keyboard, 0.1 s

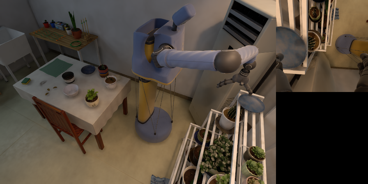R 791 917 908, 1 100 0, -89 1 45, 152, tips 0 -119 157, 15 119 160, -15 118 160. Base. Camera 2140, 1 72 69, 100 -2 0

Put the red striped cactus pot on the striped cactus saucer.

B -2 1 -0.8
